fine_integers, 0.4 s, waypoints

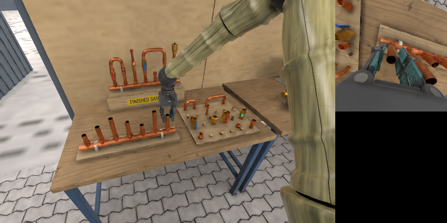R 755 -174 134, 0 0 -100, -3 100 0, 35. Base. Head -14 37. Camera 135 -21 650, 78 -19 -60, -24 -97 0
75482,-17434,13408,-502,31384,56,3452,0,0,0,-2432,6442

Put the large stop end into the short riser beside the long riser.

75334,-18528,17695,-488,31414,-70,4653,2,0,2,-2420,6450
